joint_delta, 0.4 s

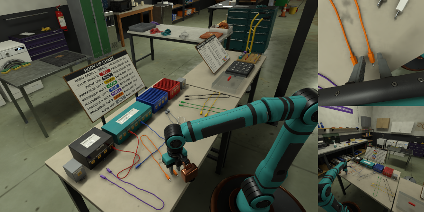R joints -21 -11 117 0 75 -116, 500 165 27, 0 0 -100, -69 -72 0, 28. Base. Camera 362 739 815, 27 -78 -57, -96 -29 -5

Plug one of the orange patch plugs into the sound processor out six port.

R500503513500484502472 B500500500
